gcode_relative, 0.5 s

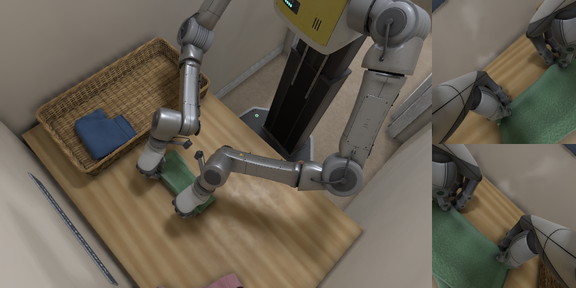R 673 10 31, -7 -2 -100, 96 27 -7, 2, tips 16 37 135, 25 55 136, 7 56 137, -11 51 131. L 652 169 31, -7 0 -100, -100 1 7, 1, tips 17 -39 136, 26 -57 136, 7 -57 138, -11 -52 132. Base. Camera 809 440 1089, -31 -34 -89, -80 60 6

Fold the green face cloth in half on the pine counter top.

T1 G91 G1 X23.2 Y2.6 Z-0.2 A-0.4 B1.5 C0.1 S0.0
T2 G91 G1 X22.9 Y3.1 Z-0.2 A0.1 B1.7 C0.0 S0.0
T2 M100 (index) -0.1 0.9 0.7
